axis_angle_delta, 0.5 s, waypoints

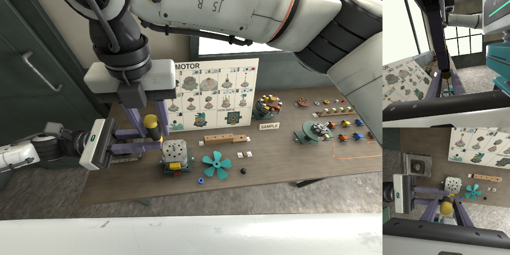R 340 87 1073, 0 0 -100, 7 -100 0, 46. L 338 89 1032, 9 -99 -5, -100 -9 0, 26. Base. Head -1 54. Camera 143 -1 1352, 59 -1 -81, -2 -100 0

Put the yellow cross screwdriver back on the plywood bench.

right position: -0.1 -0.4 5.8
left position: 0.0 0.0 0.0; gripper: 1.6
base: 0.0 0.0 0.0
